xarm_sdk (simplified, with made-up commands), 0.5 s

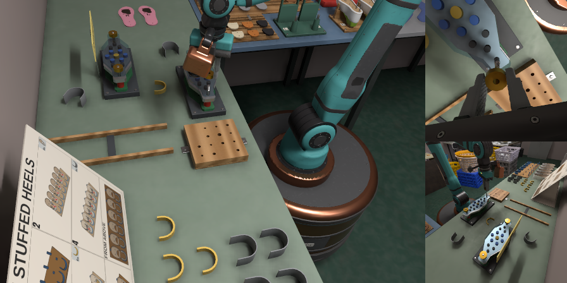R 392 -220 908, 0 0 -100, -57 82 0, 27. Camera 1024 349 1512, -53 -44 -72, -70 72 7
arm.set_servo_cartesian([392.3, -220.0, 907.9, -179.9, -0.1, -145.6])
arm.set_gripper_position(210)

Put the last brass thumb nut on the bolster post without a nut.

arm.set_servo_cartesian([391.1, -217.9, 886.1, -180.1, -0.1, -145.0])
arm.set_gripper_position(104)
